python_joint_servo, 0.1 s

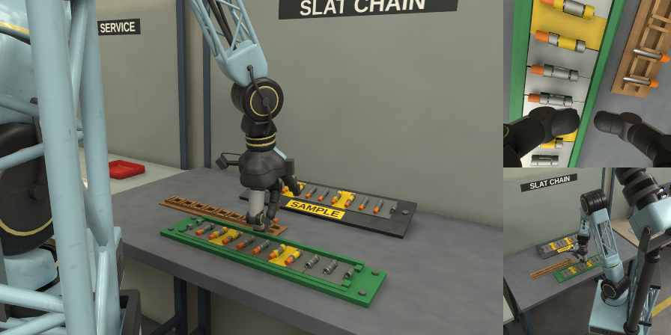R joints 29 20 -26 134 32 19 -49, 374 -394 63, 13 -15 -98, 83 -53 19, 14, tips 0 -20 157, 30 125 157, 0 17 160, -30 125 157. Torso joints 504. Camera -375 -205 394, 95 -19 -26, -19 -98 2
arm.servo_j([0.498, 0.354, -0.458, 2.341, 0.553, 0.327, -0.851])
arm.gripper.move(0.014)
arm.move_thumb(0.000, -0.020, 0.157)
arm.move_index(0.030, 0.125, 0.157)
arm.move_middle(0.000, 0.017, 0.160)
arm.move_ring(-0.030, 0.125, 0.157)
torso.move(0.504)

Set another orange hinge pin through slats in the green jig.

arm.servo_j([0.386, 0.380, -0.527, 2.319, 0.454, 0.319, -0.504])
arm.gripper.move(0.015)
arm.move_index(0.030, 0.124, 0.157)
arm.move_middle(0.000, 0.018, 0.160)
arm.move_ring(-0.030, 0.124, 0.156)
